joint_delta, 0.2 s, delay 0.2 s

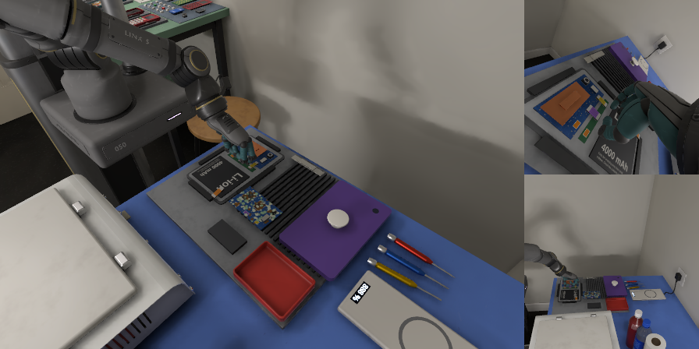R joints 52 50 76 138 -115 53 104, 420 107 32, -1 0 -100, 100 -3 -1, 9, tips 14 24 90, 15 54 91, 6 36 62. Torso joints 474. Base. Camera 807 -229 501, -48 51 -71, 75 67 -3

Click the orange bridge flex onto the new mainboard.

R668476491488497358349500t500500501i500501501m500500501 B500500500
